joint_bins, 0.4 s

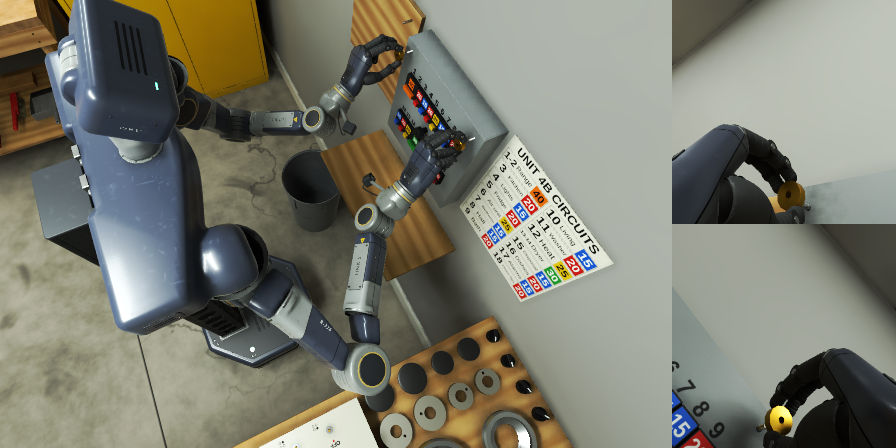R joints 56 65 -97 109 -71 -50 97, 591 -153 1333, 100 -3 0, 1 34 94, 19, tips 15 30 124, 24 63 125, 6 64 125, -10 43 56, -22 42 51. L joints 26 33 -61 102 -83 -51 108, 599 117 1335, 100 -3 0, -1 -34 -94, 19, tips 16 -30 124, 23 -65 125, 6 -63 125, -10 -43 56, -22 -42 51. Torso joints 718. Base. Camera 141 -443 1989, 20 34 -92, 90 -44 3

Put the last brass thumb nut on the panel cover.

128 128 128 128 128 128 128 11 128 128 128 128 128 128 128 128 128 128 128 128 128 128 128 128 127 127 128 127 128 129 12 128 128 128 128 128 128 128 128 128 128 128 128 128 128 128 128 128 128 128
